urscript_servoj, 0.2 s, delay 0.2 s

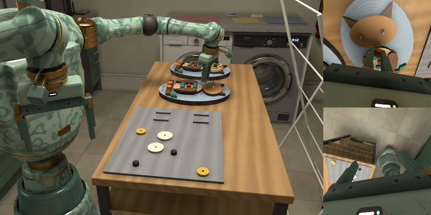R joints 128 52 -103 99 -112 121 -135, 481 -283 267, 1 0 -100, -65 -76 0, 110. L joints 91 74 -86 68 126 -114 28, 447 588 84, -12 0 -99, -8 -100 1, 18. Torso joints 305. Base. Camera 912 -630 594, -44 77 -45, 87 49 -2
servoj([2.2361, 0.9044, -1.7907, 1.7215, -1.9597, 2.1141, -2.3595]) # right
rq_move(0) # right
servoj([1.5840, 1.2842, -1.4989, 1.1914, 2.2065, -1.9899, 0.4813]) # left
rq_move(213) # left
set_torso([0.305])
set_base([0.000, 0.000, 0.0000])

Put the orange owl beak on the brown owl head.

servoj([2.2366, 0.9034, -1.7910, 1.7201, -1.9593, 2.1151, -2.3605]) # right
servoj([1.5404, 1.2666, -1.5000, 1.1560, 2.1634, -1.9186, 0.4248]) # left
rq_move(255) # left
